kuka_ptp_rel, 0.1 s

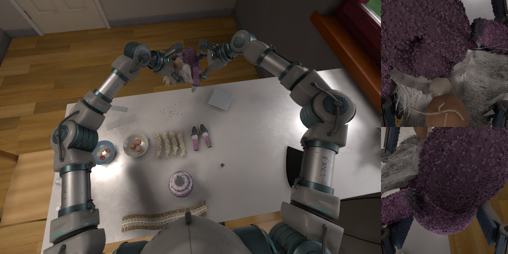R joints 118 31 -105 66 139 -54 110, 707 -88 172, 23 69 -69, 97 -8 24, 78. L joints 100 17 -71 64 -82 62 -46, 706 -38 169, 26 -67 -69, -96 -12 -25, 76. Torso joints 182. Base. Camera 194 -7 706, 42 -5 -90, -12 -99 0

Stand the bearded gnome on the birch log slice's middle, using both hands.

R: GRIP(58.4)
L: GRIP(57.8)
SET_base({forward 0.0, left 1.6, turn_left 0.10})
